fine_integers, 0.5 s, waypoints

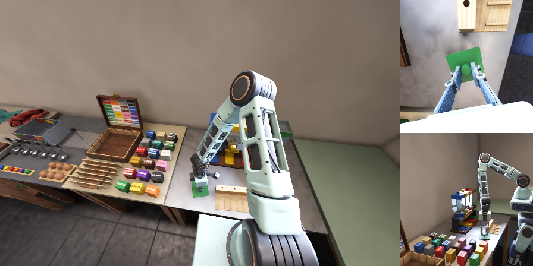R 295 192 39, 1 -1 -100, -95 -30 -1, 26. Base. Camera -2 147 831, 67 10 -74, 15 -99 0
29516,19178,3917,-25315,18601,-149,2635,0,0,0

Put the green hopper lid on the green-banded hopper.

33334,11943,16862,-25372,19894,-1864,2034,-2,1,0
